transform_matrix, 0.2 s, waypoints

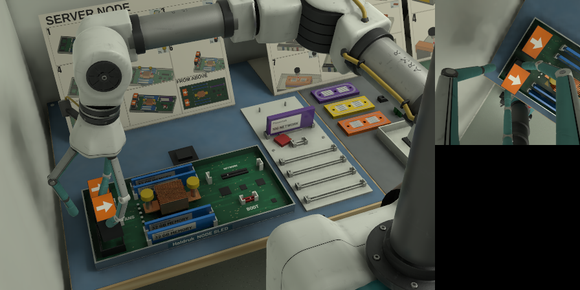R 421 283 950, 1 23 -97, 3 -97 -23, 62, tips 0 -33 199, 34 19 200, -34 20 200. Camera -167 242 1575, 71 -23 -66, -33 -94 -2
matrix: 1.000 0.029 0.009 0.421 0.026 -0.974 0.227 0.283 0.015 -0.226 -0.974 0.950; gripper: 0.062; thumb: 0.000 -0.033 0.199; index: 0.034 0.019 0.200; middle: -0.034 0.020 0.200

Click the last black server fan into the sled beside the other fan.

matrix: 0.999 0.032 0.003 0.420 0.031 -0.975 0.221 0.282 0.010 -0.221 -0.975 0.946; gripper: 0.046; thumb: 0.000 -0.033 0.200; index: 0.016 0.014 0.197; middle: -0.015 0.014 0.197
